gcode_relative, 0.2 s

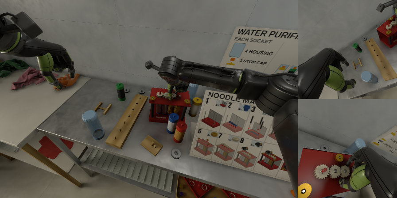R 575 -108 988, 0 0 -100, 81 -58 0, 26, tips 15 19 124, 15 75 125, 6 44 74, -10 41 63, -22 39 58. L 422 261 1179, 1 -1 -100, -98 17 -1, 26, tips 15 -19 124, 15 -75 126, 6 -44 74, -10 -40 66, -21 -39 60. Base. Head 1 43. Camera 106 3 1400, 73 1 -69, 2 -100 0

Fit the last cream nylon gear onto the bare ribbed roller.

T1 G91 G1 X-0.7 Y0.0 Z8.9 A0.0 B0.0 C0.0 S25.7
T1 M100 (ring) 0.0 0.0 1.6
T2 G91 G1 X0.0 Y0.0 Z0.0 A0.0 B0.0 C0.0 S25.9
